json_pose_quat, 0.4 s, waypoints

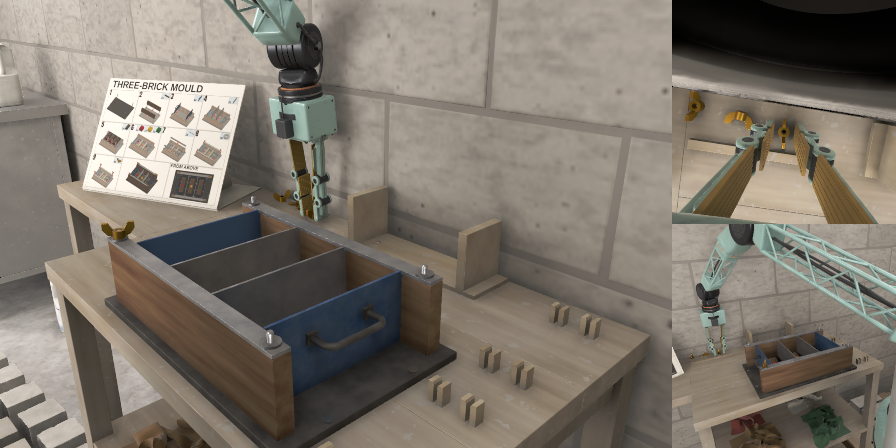R 1016 268 28, 10 -1 -100, -8 -100 1, 34. Base. Camera 164 -610 448, 68 65 -35, 69 -73 -2
{"arm": {"position": [1.016, 0.268, 0.028], "rotation": [0.005, 0.998, -0.038, 0.048], "gripper": 0.034}, "base": [0.000, 0.000, 0.000]}

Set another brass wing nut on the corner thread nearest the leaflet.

{"arm": {"gripper": 0.010}}
